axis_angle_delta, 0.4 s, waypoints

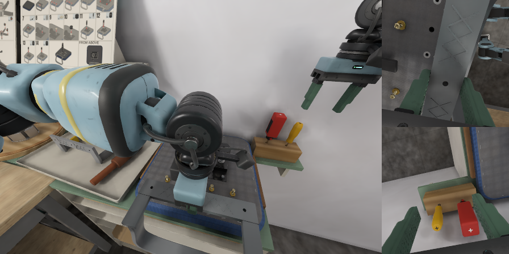R 517 -375 325, 1 1 -100, 23 97 1, 70. L 334 -9 180, 0 0 -100, -97 23 0, 40. Base. Head 0 35. Camera 186 0 485, 82 0 -57, 0 -100 0

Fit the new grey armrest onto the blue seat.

right position: 0.0 0.0 0.0
left position: 0.2 0.8 -8.1; rotation: 0.39 0.89 -0.22 0.6; gripper: 3.0
base: 0.0 0.0 0.0
